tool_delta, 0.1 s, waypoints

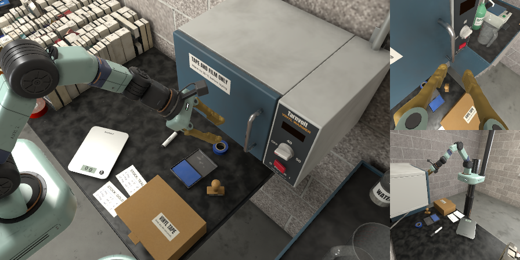R 27 608 461, 74 67 -3, -19 17 -97, 34. Camera 1795, -3 80 60, 100 3 0

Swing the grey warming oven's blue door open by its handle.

R512496526513501470500
